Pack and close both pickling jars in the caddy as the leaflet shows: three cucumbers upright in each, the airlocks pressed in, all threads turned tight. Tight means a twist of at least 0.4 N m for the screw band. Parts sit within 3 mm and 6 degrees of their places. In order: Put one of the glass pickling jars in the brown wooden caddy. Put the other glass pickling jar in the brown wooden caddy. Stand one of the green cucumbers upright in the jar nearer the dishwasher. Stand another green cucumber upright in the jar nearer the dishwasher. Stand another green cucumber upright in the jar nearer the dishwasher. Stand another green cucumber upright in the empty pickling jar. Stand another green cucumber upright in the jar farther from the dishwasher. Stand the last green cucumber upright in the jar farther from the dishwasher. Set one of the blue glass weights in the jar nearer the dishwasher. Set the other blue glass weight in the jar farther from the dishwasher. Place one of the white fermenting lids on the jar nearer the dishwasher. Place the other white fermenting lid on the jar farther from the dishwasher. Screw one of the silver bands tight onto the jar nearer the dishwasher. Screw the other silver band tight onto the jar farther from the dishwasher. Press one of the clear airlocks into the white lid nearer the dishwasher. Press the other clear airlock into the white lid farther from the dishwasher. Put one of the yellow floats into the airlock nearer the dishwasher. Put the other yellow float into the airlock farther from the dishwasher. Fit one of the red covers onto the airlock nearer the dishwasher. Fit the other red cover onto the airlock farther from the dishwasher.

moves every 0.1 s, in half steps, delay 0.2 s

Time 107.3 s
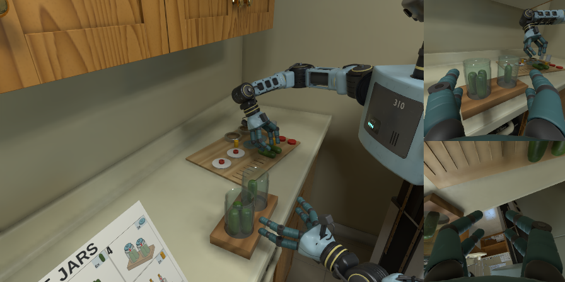C526 R552620477542588478573481565037t518473631i519527631m481526631r481474631e593566531 L542620379446500584584500554112t519566631i519434631m481434631r481566631e623584289

R531524550536478524500
R531526550536478524500
R530528548533480523500
R530530548531482522500
R530532546525484518500
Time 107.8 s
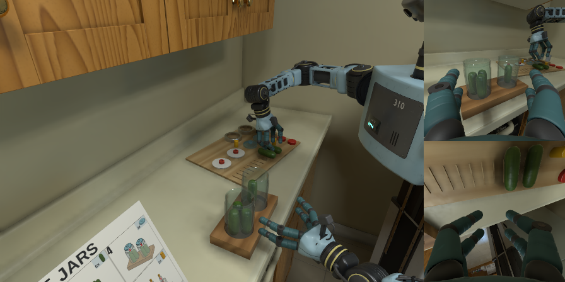C526 R557625486530595504568476570037t518473631i519527631m481526631r481474631e599565535 L542620379446500584584500554112t519566631i519434631m481434631r481566631e623584289

R528534542517488515500
R523536534510492509500
R519538525
R513534516
R507522508
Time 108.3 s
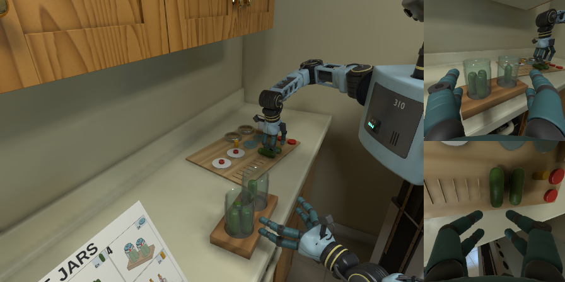C526 R562633496518596520564473572037t518473631i519527631m481526631r481474631e607565537 L542620379446500584584500554112t519566631i519434631m481434631r481566631e623584289

hold
hold
hold
hold
hold
hold
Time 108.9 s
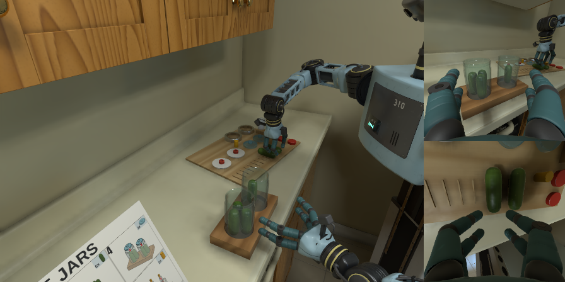C526 R563635497518596520564473572037t518473631i519527631m481526631r481474631e607565537 L542620379446500584584500554112t519566631i519434631m481434631r481566631e623584289

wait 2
R502518506
R505536511501498502500
R506550515
R507550512
R508542510
R509530505
R506518504
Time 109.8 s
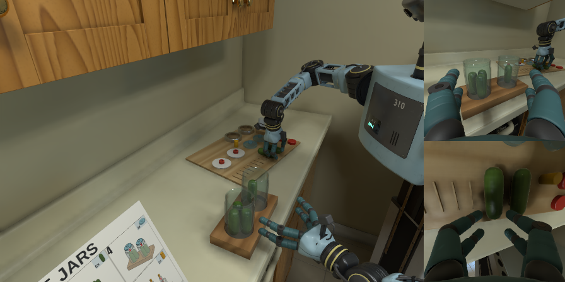C526 R564643499518596520563473573037t518473631i519527631m481526631r481474631e608567537 L542620379446500584584500554112t519566631i519434631m481434631r481566631e623584289

hold
hold
Rt500506500i500494500m500494500r500506500
Rt500502499i500496499m500497499r500503499
Rt500507498i500490497m500490497r500510497
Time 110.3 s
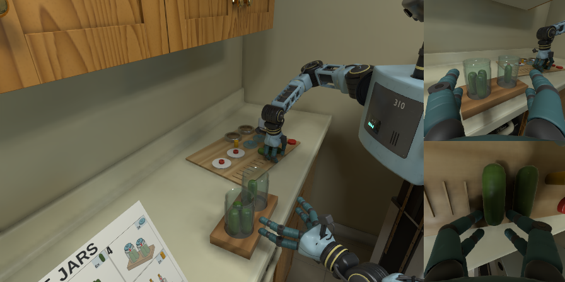C526 R564646500517596520563473573035t518475631i519525631m481525631r481475631e608567537 L542620379446500584584500554112t519566631i519434631m481434631r481566631e623584289

R502498499t500510497i500484495m500484495r500516495
Rt500499501i500501501m500497501r500503501
Rm500500502r500500502
Rt500501500i500498500m500503502r500497502
Rt500507498i500490497m500494498r500506498
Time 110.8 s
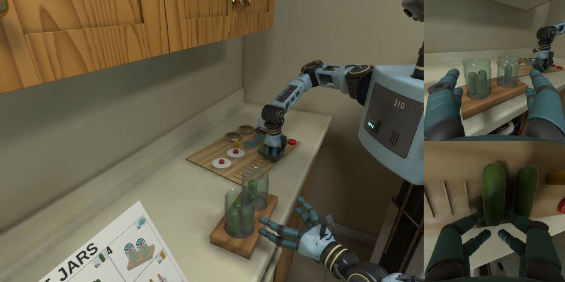C526 R564646500517596520563473573028t518477631i519521631m481515629r481485629e608567537 L542620379446500584584500554112t519566631i519434631m481434631r481566631e623584289

Rt500512497i500483495m500487495r500513495
Rt500511497i500483495m500487495r500513495
Rt500511496i500483494r500509496
Rt500511497r500505498
hold
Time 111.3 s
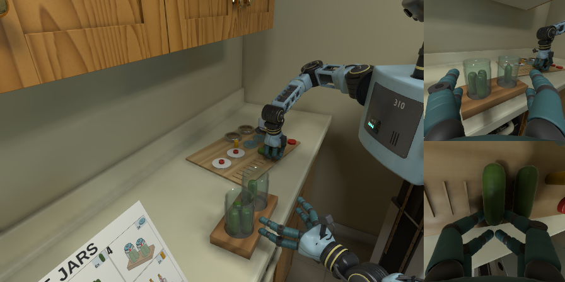C526 R564646500517596520563473573024t518480631i519520631m481506627r481493627e608567537 L542620379446500584584500554112t519566631i519434631m481434631r481566631e623584289

hold
R502476499
R501452497
R493434483499502498500
R486430467495504493500
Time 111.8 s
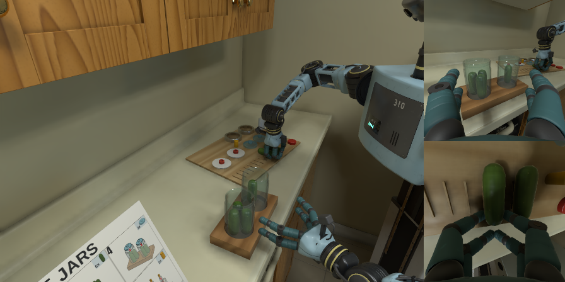C526 R564645500517596520563473573024t518480631i519520631m481506627r481494627e608566537 L542620379446500584584500554112t519566631i519434631m481434631r481566631e623584289

R474430448486510486500
R466430434476516479500
R463434431469520476500e442496480
R466438432466522475500
R468444437463522474500
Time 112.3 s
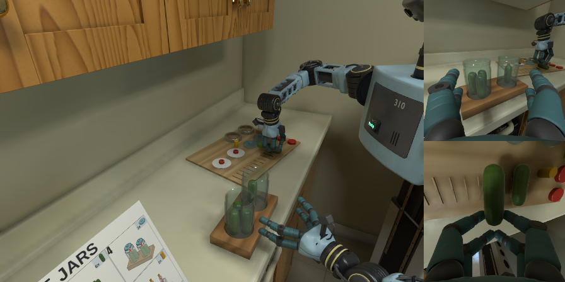C526 R560631491525596511566475571024t518480631i519520631m481506627r481494627e601566535 L542620379446500584584500554112t519566631i519434631m481434631r481566631e623584289

R470446437463524474500
R468448437462524475500
R468450437460524477500
R468452437461522479500
R470452437461522479500
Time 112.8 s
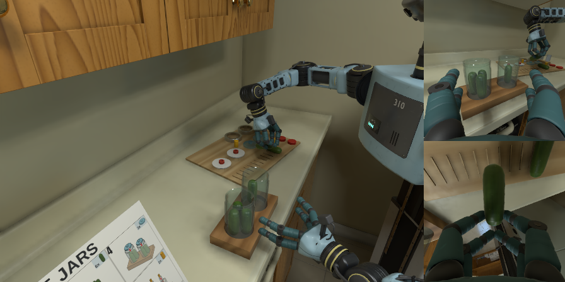C526 R553620477542589482572479566023t518480631i519520631m481506627r481494627e592566531 L542620379446500584584500554112t519566631i519434631m481434631r481566631e623584289

R470452437459524480500
R470452437459524480500
R470454437458524481500
R470456437458524483500
R470456437458524482500
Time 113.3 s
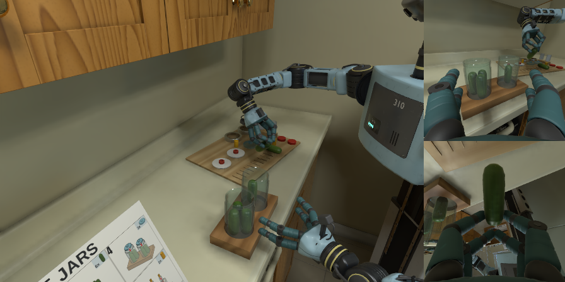C526 R546609462549571450580486558023t518480631i519520631m481506627r481494627e587568527 L542620379446500584584500554112t519566631i519434631m481434631r481566631e623584289

R469456435457524485500
R469458435457524485500
R471458434456524488500
R471460434456524488500
R470460432456524488500
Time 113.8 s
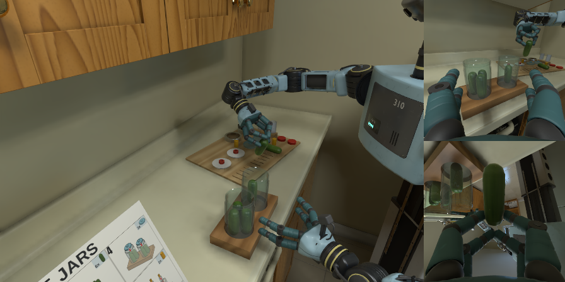C526 R540600450546550427587491549023t518480631i519520631m481506627r481494627e583572524 L542620379446500584584500554112t519566631i519434631m481434631r481566631e623584289

R470462432457524490500
R469464429455524490500
R467466425456524492500e487528479
R465468419458524491500e482530473
R465476419465520495500e477532464
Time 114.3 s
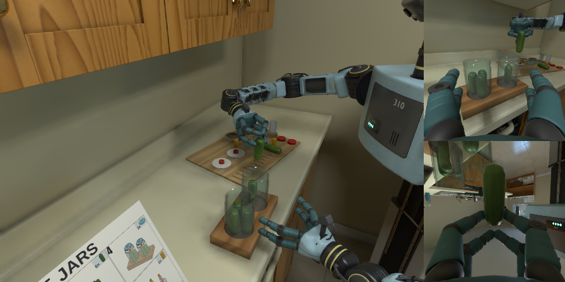C526 R533591434535518408594498535023t518480631i519520631m481506627r481494627e581578521 L542620379446500584584500554112t519566631i519434631m481434631r481566631e623584289

R466490423474514495500
R477510444484510498500
R488528466
R498528486
hold
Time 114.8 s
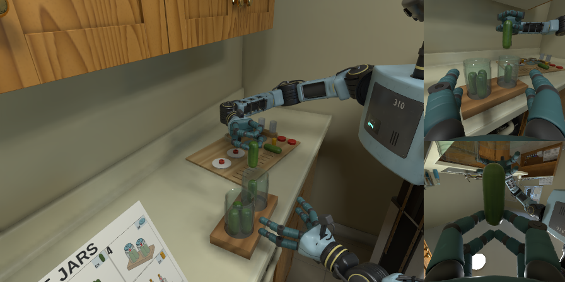C526 R526589421527501404596500527023t518480631i519520631m481506627r481494627e577583514 L542620379446500584584500554112t519566631i519434631m481434631r481566631e623584289

hold
R503502501
hold
hold
hold
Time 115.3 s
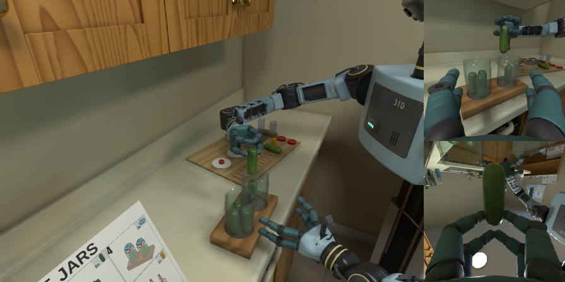C526 R526592420526501403597500526023t518480631i519520631m481506627r481494627e577584513 L542620379446500584584500554112t519566631i519434631m481434631r481566631e623584289

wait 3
R505518502503498501500
R505538502504498500500
R505556502
R505564502
R503564501
R504560500
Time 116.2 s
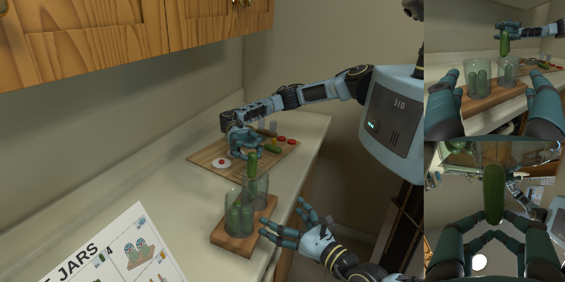C526 R526598420526502404596500526023t518480631i519520631m481506627r481494627e577587512 L542620379446500584584500554112t519566631i519434631m481434631r481566631e623584289

R503548501
R503536501
R503520501
R503510501
hold
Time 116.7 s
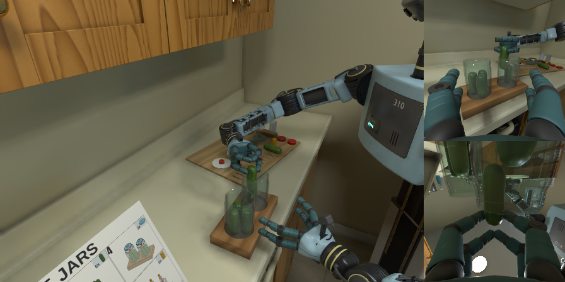C526 R526608420527502404596500527023t518480631i519520631m481506627r481494627e577590509 L542620379446500584584500554112t519566631i519434631m481434631r481566631e623584289

hold
hold
Rt500508498i500487496m500497499r500503499
Rt500503500i500496499m500499500r500501500
Rt500499500i500501500m500501500r500499500
Rt500497500i500503500m500503500r500497500
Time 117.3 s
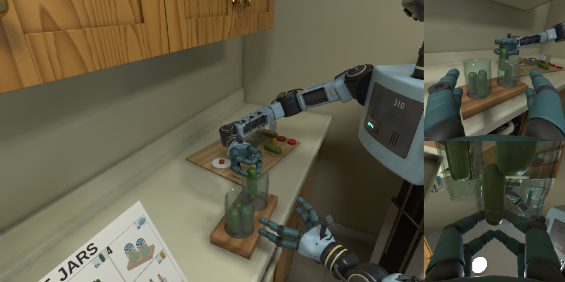C526 R526609420526503404596500526025t518479631i519520631m481507627r481493627e577591509 L542620379446500584584500554112t519566631i519434631m481434631r481566631e623584289

Rt500495500i500505500m500505500r500495500
Rt500484500i500516500m500522503r500479503
Rt500474500i500526500m500530505r500470505
Rt500466500i500534500m500543504r500457504
Rt500471500i500530500m500536502r500463502
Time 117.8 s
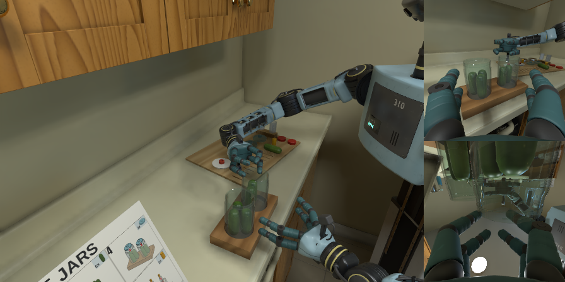C526 R526609420526503404596500526056t518463632i519535632m481525630r481476630e577590509 L542620379446500584584500554112t519566631i519434631m481434631r481566631e623584289

Rt500483499i500520499m500529499r500471499
Ri500511499r500483498
R503496501i500504499
R505486507
R511474515503500501500t500505500i500494500m500495499r500505499
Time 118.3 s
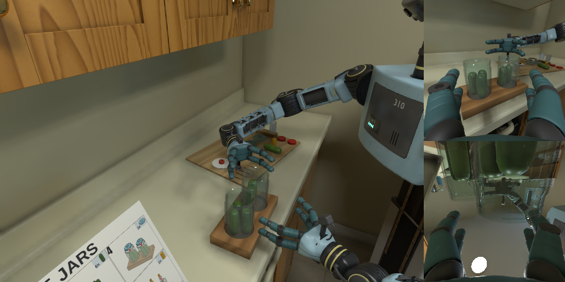C526 R526609420526503404596500526112t518434631i519566631m481565632r481435632e577590509 L542620379446500584584500554112t519566631i519434631m481434631r481566631e623584289

R520474533505500502500t500512500i500488500m500489500r500512500
R530482553509498505500t500511500i500488500m500489500
R539492568514496507500t500511500i500489500m500489500r500511500
R544498575522492511500t500511499i500489499m500490499r500510499
R545502579529490514500t500511500i500489500m500490500r500510500
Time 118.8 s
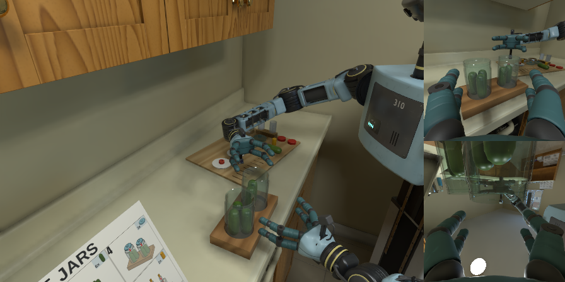C526 R531606429527509404596501527087t518449631i519552631m481552632r481448632e581587516 L542620379446500584584500554112t519566631i519434631m481434631r481566631e623584289

R545504579533490517500t500511500i500489500m500489500r500511500
R545506579535490518500t500512500i500488500m500489500r500512500
R545508579536488520500t500512500i500488500m500489500r500511500
R545508579537488522500t500512500i500488500m500489500r500511500
R545510579537488522500t500505500i500494500m500489500r500511500
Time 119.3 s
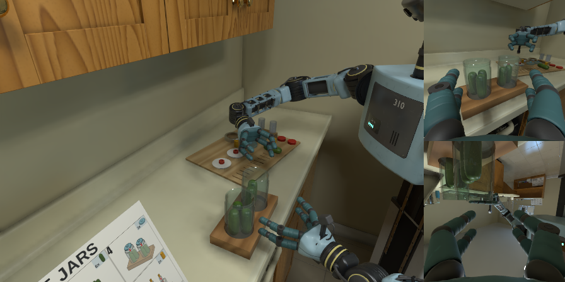C526 R539607443530531410594505533055t518466631i519536631m481538631r481462631e590578527 L542620379446500584584500554112t519566631i519434631m481434631r481566631e623584289

R545510579538488523500t500504500i500495500m500495500r500505500
R545512579538488523500t500501500i500499500
R544512577536488524500t500505499i500493499m500495499r500505499
R546512576536488524500t500501500i500499500m500498500r500501500
R546514576534488525500t500504499i500493498m500493498r500507498
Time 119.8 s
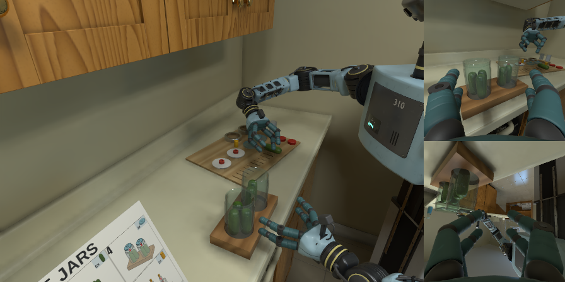C526 R547610459528557423591510541039t518473631i519529631m481529631r481471631e600570534 L542620379446500584584500554112t519566631i519434631m481434631r481566631e623584289

R546516576535488527500t500499500i500499500m500499500r500501500
R546516576533488528500i500501500
R546516576533488528500i500502501
R546518574533488528500
R546520574531488528500
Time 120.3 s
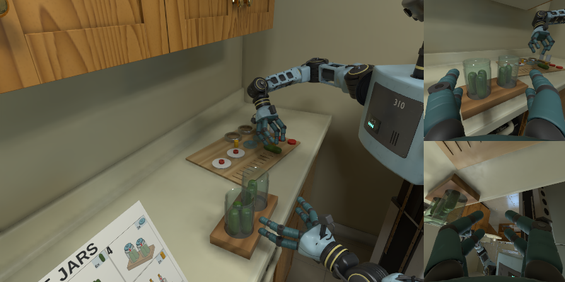C526 R557614476520579443584517552036t518474631i519526631m481526631r481474631e614562539 L542620379446500584584500554112t519566631i519434631m481434631r481566631e623584289

R546520574532488530500
R546522574530488531500e590462498
R546522574530490531500
R545524572528490532500
R545526572528490532500
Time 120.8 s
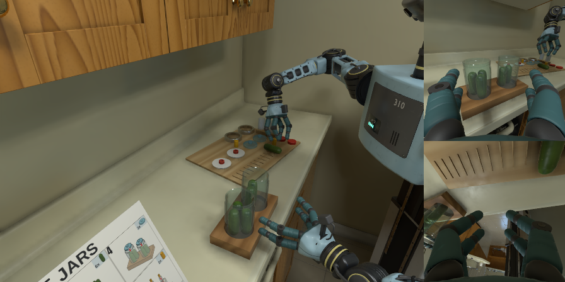C526 R565619492504592462576522562037t518474631i519527631m481526631r481474631e631553539 L542620379446500584584500554112t519566631i519434631m481434631r481566631e623584289

R545530572526490532500
R544534571523490530500
R542538567520492527500
R538544560515494520500e552480474
R530548553512496513500e533490485
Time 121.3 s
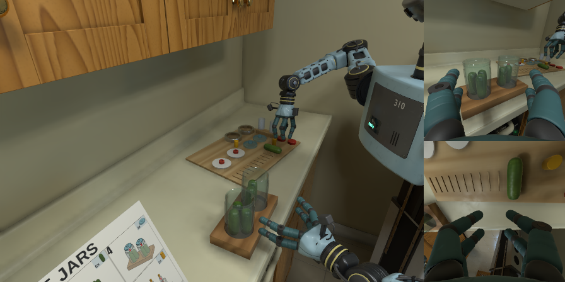C526 R572625505488596476567526570037t518474631i519527631m481526631r481474631e649545534 L542620379446500584584500554112t519566631i519434631m481434631r481566631e623584289

R518550534507496508500e509502496
R507546517
R501534502
R499518498
hold
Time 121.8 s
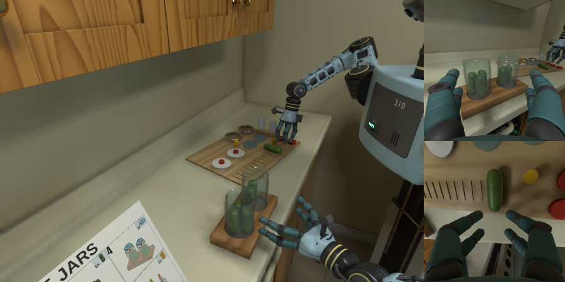C526 R576635512482596480563527573037t518474631i519527631m481526631r481474631e652545533 L542620379446500584584500554112t519566631i519434631m481434631r481566631e623584289

hold
hold
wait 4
R500516494
R495534489498500501500
R493548488
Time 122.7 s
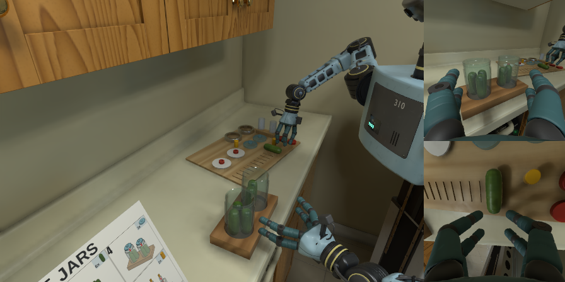C526 R575637511482596480564526573037t518474631i519527631m481526631r481474631e651545533 L542620379446500584584500554112t519566631i519434631m481434631r481566631e623584289

R491550489
R494542492
R497530493
R500516496
hold
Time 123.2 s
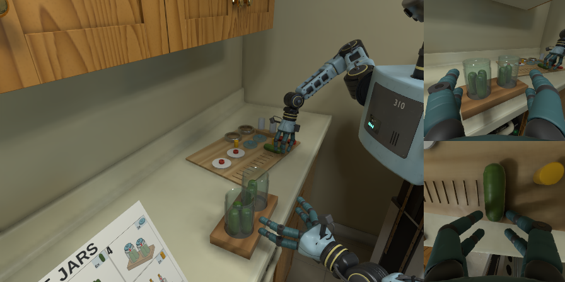C526 R574645510482596479564527572037t518474631i519527631m481526631r481474631e644548536 L542620379446500584584500554112t519566631i519434631m481434631r481566631e623584289

R501502497
Rt500505500i500494500m500494500r500506500
Rt500502500i500497499m500498499r500502499
Rt500504499i500492498m500492498r500508498
Rt500504500i500495500m500495500r500505500
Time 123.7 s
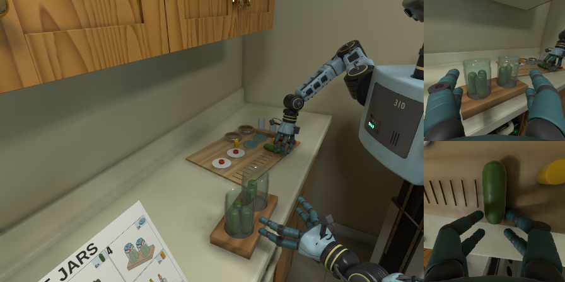C526 R574646509482596480563527572031t518477631i519524631m481523631r481477631e643548536 L542620379446500584584500554112t519566631i519434631m481434631r481566631e623584289

Rm500497501r500503501
Rt500498501i500502501m500497501r500503501
Rt500501500i500499500m500500501r500500501
Rt500505499i500492498m500494498r500506498
Rt500510497i500484495m500488495r500512495
Rt500512496i500482493m500485494r500515494
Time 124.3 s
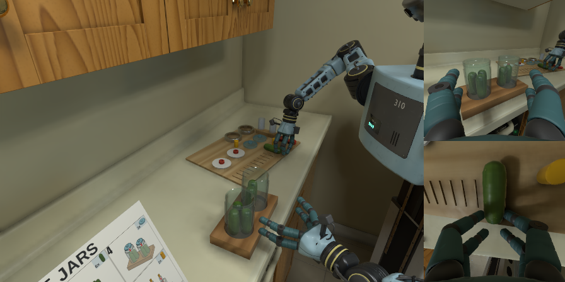C526 R574646509482596480563527572026t518479631i519521631m481518631r481483631e643548536 L542620379446500584584500554112t519566631i519434631m481434631r481566631e623584289

hold
Ri500482494
Rt500511497i500483494
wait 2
R502476499
R501452497
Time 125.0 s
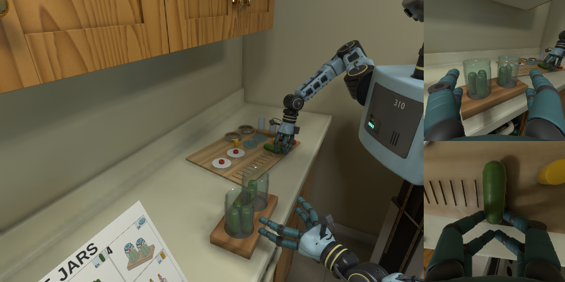C526 R574646509482596480563527572023t518481631i519519631m481506627r481494627e643548536 L542620379446500584584500554112t519566631i519434631m481434631r481566631e623584289

R494432481498500496500
R485428463497502493500
R472426438489504483500
R464426424481508475500
R460430419474510468500
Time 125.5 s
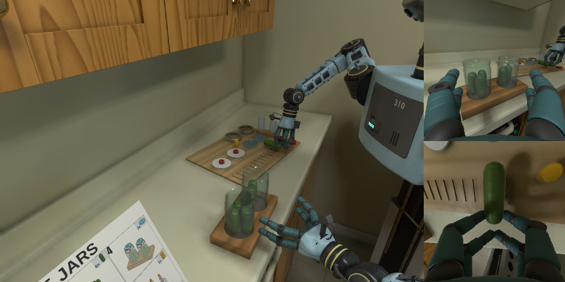C526 R572635505485596478565526571023t518481631i519519631m481506627r481494627e645547535 L542620379446500584584500554112t519566631i519434631m481434631r481566631e623584289

R460434419470512463500
R463440420469510461500
R463442420467510462500
R463442420466510464500
R464444422466512464500
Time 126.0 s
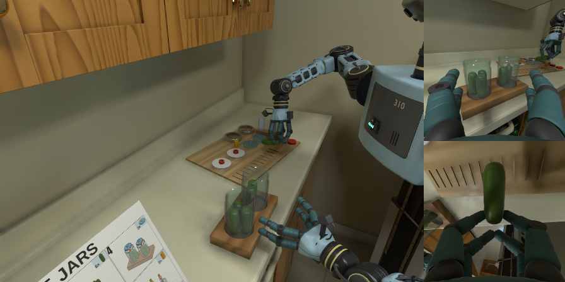C526 R564622488507592460576521561023t518481631i519519631m481506627r481494627e629555539 L542620379446500584584500554112t519566631i519434631m481434631r481566631e623584289

R466446421464512465500
R466448421465512467500
R465448419463512468500
R465448419463512468500
R465450419462512470500e432522482
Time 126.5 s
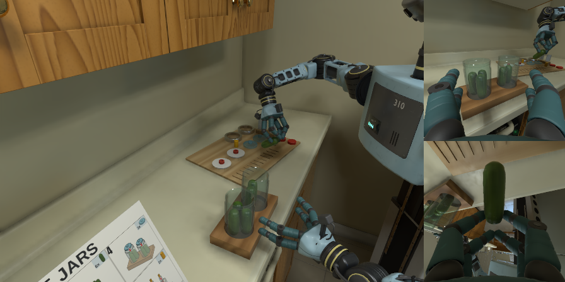C526 R558611474522578441584515551023t518481631i519519631m481506627r481494627e613562539 L542620379446500584584500554112t519566631i519434631m481434631r481566631e623584289

R465450419460512471500
R466452421460512471500
R465454419458512472500
R465456419459514474500
R464456417457514474500
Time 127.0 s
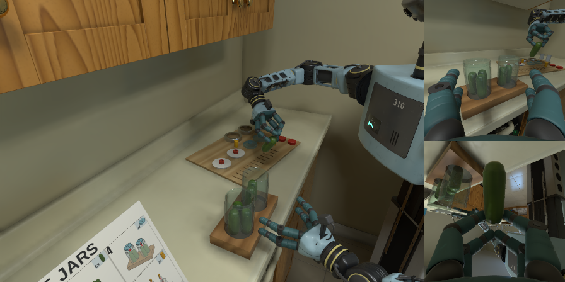C526 R550601457531553421591508541023t518481631i519519631m481506627r481494627e600567535 L542620379446500584584500554112t519566631i519434631m481434631r481566631e623584289

R464458417458514476500
R465460415456514477500
R463462409457514479500
R461466406458512481500
R461476406465510484500
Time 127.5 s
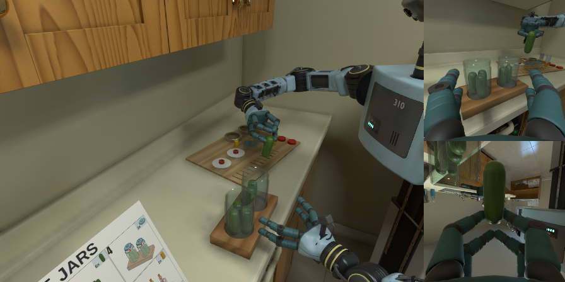C526 R542592440531522407595502532023t518481631i519519631m481506627r481494627e590574529 L542620379446500584584500554112t519566631i519434631m481434631r481566631e623584289

R465492415476508488500e452534452
R475514439
R487528464493504499500
R497528486
hold
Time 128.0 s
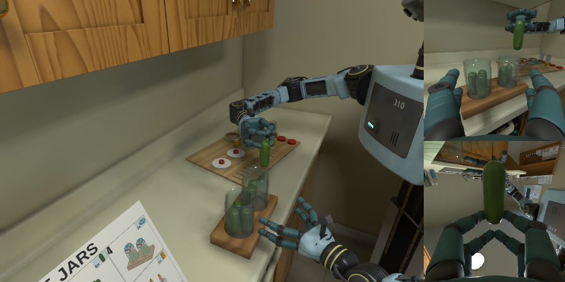C526 R535589423527501404596499527023t518481631i519519631m481506627r481494627e582581520 L542620379446500584584500554112t519566631i519434631m481434631r481566631e623584289

R503506501500502500500
hold
hold
hold
hold
